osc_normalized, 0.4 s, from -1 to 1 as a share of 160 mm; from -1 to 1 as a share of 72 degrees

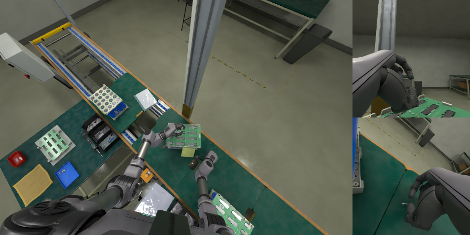R 323 -231 815, 0 -1 -100, 82 -57 0, 3, tips 15 34 109, 22 59 110, 5 44 72, -11 40 64, -27 38 58. L 441 1 1022, 27 -86 -44, -70 13 -70, 7, tips 15 -31 109, 22 -62 110, 5 -44 74, -11 -40 66, -27 -37 60. Base. Camera 215 11 1829, 36 7 -93, 20 -98 0

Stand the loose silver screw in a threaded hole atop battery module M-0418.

[0.000, 0.002, -0.060, 0.002, 0.002, 0.036, 0.85, 0.000, 0.000, 0.000, 0.000, 0.000, 0.000, 0.000, 0.000, 0.000, 0.000, 0.000, 0.000, 0.001, -0.005, 0.007, 0.000, 0.000, 0.000, 0.000, 0.000, 0.000, 0.85, 0.000, 0.000, 0.000, 0.000, 0.000, 0.000, 0.000, 0.000, 0.000, 0.000, 0.000, 0.000, 0.000, 0.000, 0.000, 0.000, 0.000, 0.000]
